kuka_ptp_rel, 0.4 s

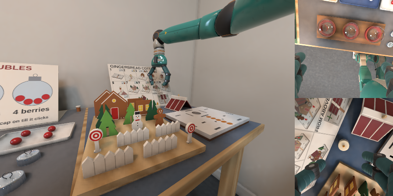R joints 117 80 -79 68 -79 95 -8, 597 -421 155, 0 1 -100, -92 -40 0, 62, tips 0 -40 145, 12 39 147, -12 39 147. L joints 127 104 -57 120 -55 113 -35, 355 323 296, 0 0 -100, 0 -100 0, 126, tips 0 75 145, 12 -74 147, -12 -74 147. Torso joints 350. Base. Head -34 10. Camera 168 -52 168, 81 -55 -18, -56 -83 0

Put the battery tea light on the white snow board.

R: PTP_REL {A1 -2.25, A2 -0.18, A3 0.79, A4 1.00, A5 -0.55, A6 -1.45, A7 -15.11}
R: GRIP(62.1)
